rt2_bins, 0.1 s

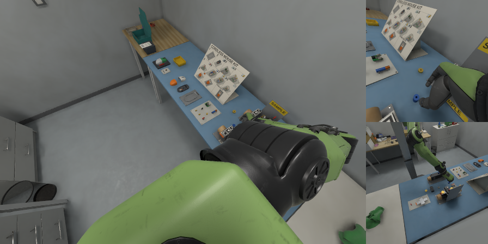R 232 -597 83, 23 17 -96, 49 -87 -3, 20, tips 15 22 124, 15 71 125, 7 43 74, -10 40 66. Base. Camera 105 -36 839, 40 -26 -88, -54 -84 0

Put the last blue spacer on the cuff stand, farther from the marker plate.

0 127 129 127 129 128 125 201 128 128 128 128 128 128 128 128 128 128 128 128 128 128 128
